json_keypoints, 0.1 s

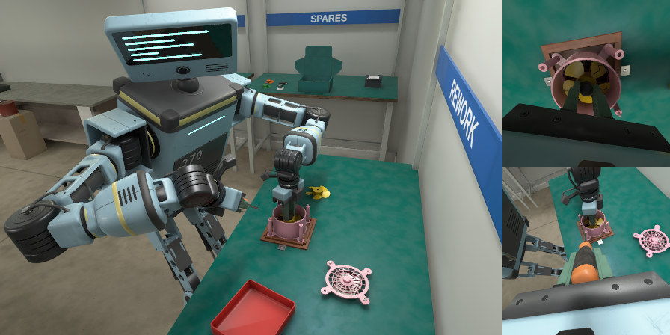R 392 -173 257, -6 74 -67, 100 9 0, 30. L 409 66 68, 1 0 -100, 13 99 0, 23. Base. Camera 853 -707 751, -53 69 -49, 81 58 -6
{"right": {"points": [399.6, -260.9, 338.3, 366.9, -174.7, 257.4, 417.0, -170.3, 257.5]}, "left": {"points": [408.1, 65.8, 188.3, 411.7, 87.6, 68.3, 406.0, 44.7, 68.2]}, "base": [0.0, 0.0, 0.000]}

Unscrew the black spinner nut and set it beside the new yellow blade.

{"right": {"points": [400.9, -261.1, 338.4, 383.3, -173.5, 257.7, 403.2, -171.8, 257.7]}, "left": {"points": [409.2, 66.2, 180.1, 411.2, 76.8, 60.1, 408.7, 56.5, 60.1]}, "base": [0.1, -0.1, 0.000]}
